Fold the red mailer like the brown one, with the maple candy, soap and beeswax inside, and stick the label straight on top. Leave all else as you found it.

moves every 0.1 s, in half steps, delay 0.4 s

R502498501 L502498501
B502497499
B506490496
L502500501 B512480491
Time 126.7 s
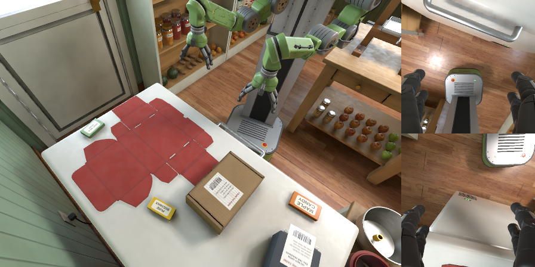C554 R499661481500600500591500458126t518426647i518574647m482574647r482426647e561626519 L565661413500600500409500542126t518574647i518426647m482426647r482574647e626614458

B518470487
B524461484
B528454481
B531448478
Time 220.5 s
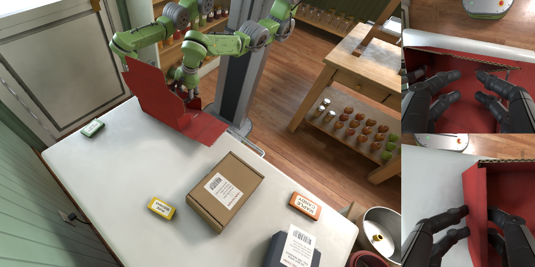C554 R450678432537591482569460439002t518496642i518514644m482516643r482496640e475619503 L484657417479597514581525447022t518519647i518481646m482481647r482519646e556613456

L452512569523494524500
L471508543514496515500
hold
hold
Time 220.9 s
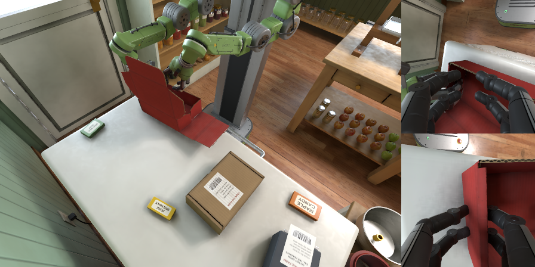C554 R450678432537591482569461439002t518496642i518514644m482515643r482496640e476619503 L473656436460587529577549459022t518519647i518481646m482481647r482519646e559617462

hold
hold
hold
L499502497
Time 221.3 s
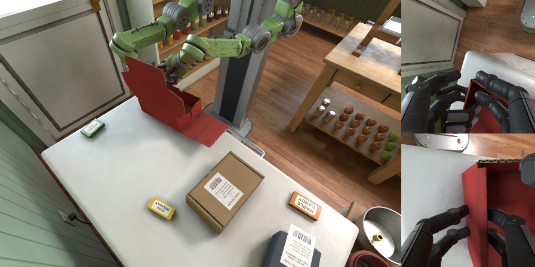C554 R450678432537591482569461439002t518496642i518514644m482515643r482496640e476619503 L466658446450579536573561468022t518519647i518481646m482481647r482519646e561620465

hold
hold
hold
L494502499502498501500t500495500i500504500m500505500r500496500
L484504500
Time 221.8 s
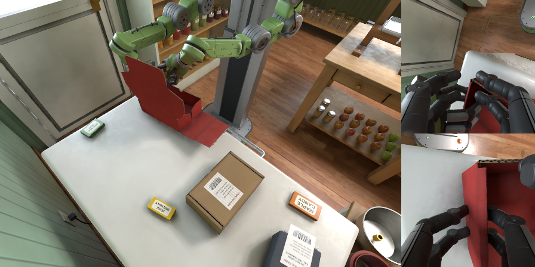C554 R450678432537591482569461439002t518496642i518514644m482515643r482496640e476619503 L466658445450579536573561468022t518519647i518481646m482481647r482519646e561620465

Re498502496 L486506501t500495500i500504500m500505500r500496500e489512496
Re498500496 L492508502t500495500i500504500m500505500r500496500e492516498
Re498500496 L496510502t500495500i500504500m500505500r500496500e496512500
L496508502t500495500i500504500m500505500r500496500
R510524506 L495508504t500495500i500504500m500505500r500496500
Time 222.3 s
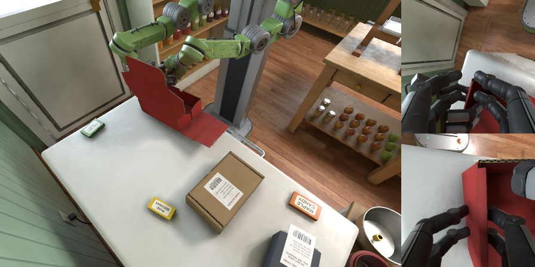C554 R450678432537591482569461439002t518496642i518514644m482515643r482496640e476619503 L464658445450578536573561469016t518515647i518484646m482484647r482516646e560621464

L493508505t500495500i500504500m500505500r500496500
R510526506 L494508503i500504500m500505500r500496500
L500510500i500505500r500496500
L503512499i500505500r500495500
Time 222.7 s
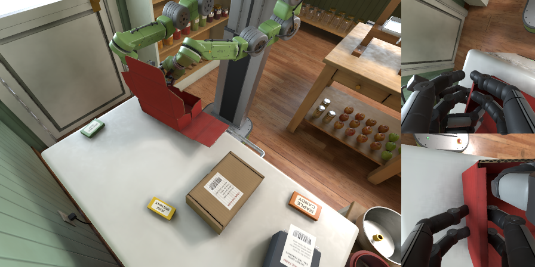C554 R450678432537591482569461439002t518496642i518514644m482515643r482496640e476618503 L463660446450578536573561469005t518509647i518488646m482490647r482512646e559623464

L503512499t501494497i500507497m500508496r500493497
L501514498t501495498i500505497m500507497r500496498
L502514497t500495498
L504516498i500505498m500508497
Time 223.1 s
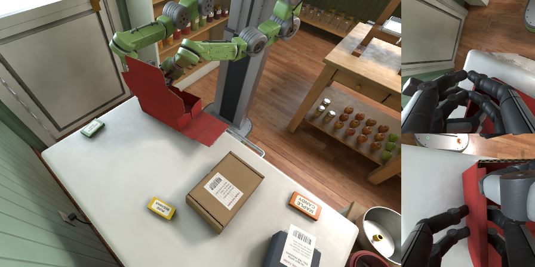C554 R450678432537591482569460439002t518496642i518514644m482516643r482496640e475618503 L461662447449578536573561469000t518505647i518491647m482494647r482508647e558624464

L504518498
Lm500508496
Lr500502502
Lr500503502
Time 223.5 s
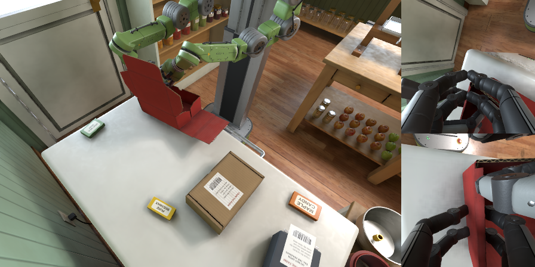C554 R450678432537591482569460439002t518496642i518514644m482515642r482496640e475618503 L462664447449578536572562469000t519504647i518492647m482493648r482504644e558625464

hold
Li500505498m500509496r500504502
hold
L501510498
R511528504 L504516498r500504502
L505522496m500508497
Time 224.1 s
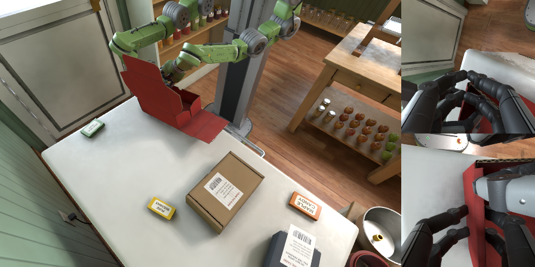C554 R450678432537591482569460439002t518496642i518514644m482515642r482496640e475618503 L462665447449578536572562468000t518504647i518492647m482490648r482501642e559625464

L507526495r500505503
R511530504 L507530495t500497498r500506503
L507534495i500504498
R511532504 L508536493
